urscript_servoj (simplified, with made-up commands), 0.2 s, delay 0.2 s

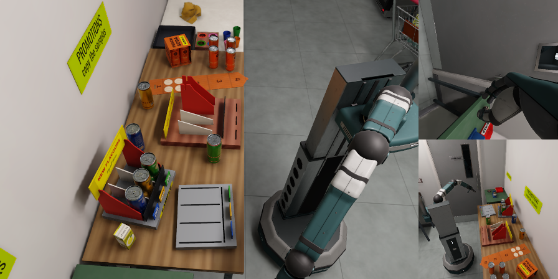R joints 49 69 60 2 -64, 558 -611 1086, -13 -68 -72, 99 -4 -14, 23, tips 15 28 124, 24 66 125, 6 66 125. Torso joints 890. Base. Camera 671 -760 2110, -61 12 -78, 20 98 -1
servoj([0.8571, 1.2090, 1.0450, 0.0331, -1.1222])
rq_move(193)
set_thumb([0.015, 0.028, 0.124])
set_index([0.024, 0.066, 0.125])
set_middle([0.006, 0.066, 0.125])
set_torso([0.890])
set_base([0.000, 0.000, 0.0000])

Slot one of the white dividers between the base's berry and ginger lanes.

servoj([0.8575, 1.2066, 1.0495, 0.0306, -1.1217])
rq_move(192)
set_thumb([0.015, 0.027, 0.124])
set_index([0.024, 0.066, 0.126])
set_middle([0.007, 0.066, 0.125])
set_base([-0.055, 0.000, -0.0107])
